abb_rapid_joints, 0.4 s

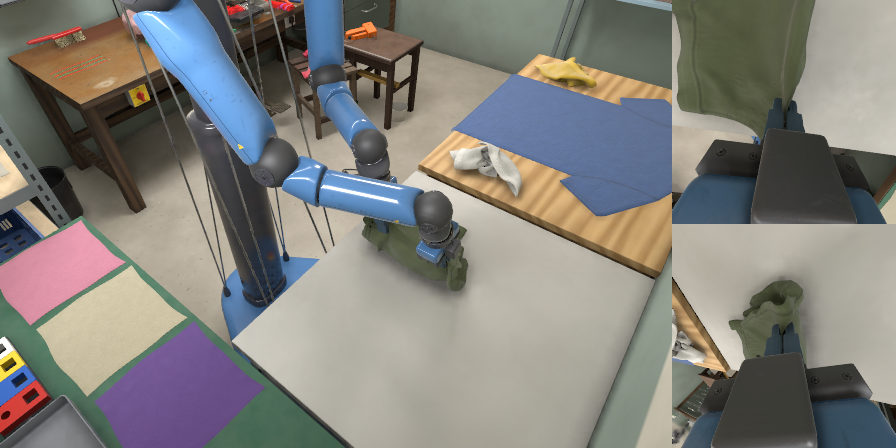R joints -19 21 67 18 -78 20, 549 17 259, 6 34 -94, -4 -94 -34, 6. L joints -36 -7 104 -8 -85 33, 386 31 262, 25 -1 -97, -5 -100 0, 8. Torso joints 829. Base. Camera 755 -623 1047, -43 54 -72, 80 60 -3
T_ROB_R: MoveAbsJ [-19.0,21.2,66.8,18.0,-78.4,19.6], vmax, fine, tool0;
T_ROB_R: g_MoveTo 6.2;
T_ROB_L: MoveAbsJ [-35.9,-7.4,104.1,-7.7,-84.7,33.0], vmax, fine, tool0;
T_ROB_L: g_MoveTo 7.8;
Set_torso [829.2];
Set_base [0.0,0.0,0.0];

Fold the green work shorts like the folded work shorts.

T_ROB_R: MoveAbsJ [-18.5,20.9,66.7,18.6,-78.0,18.9], vmax, fine, tool0;
T_ROB_R: g_MoveTo 4.6;
T_ROB_L: MoveAbsJ [-36.4,-7.1,103.4,-7.6,-84.5,33.4], vmax, fine, tool0;
T_ROB_L: g_MoveTo 5.7;
